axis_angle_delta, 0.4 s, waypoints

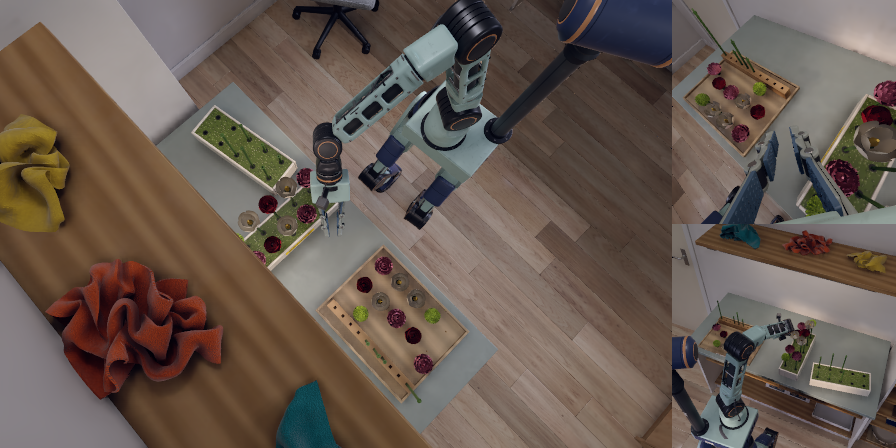R 524 -39 254, 40 41 -82, 71 -70 0, 22. Base. Camera 647 80 1260, -13 -12 -98, -66 75 0

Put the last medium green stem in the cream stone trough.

position: 6.8 12.4 -3.0; rotation: 0.45 -0.47 -0.76 0.7
base: 0.0 0.0 0.0
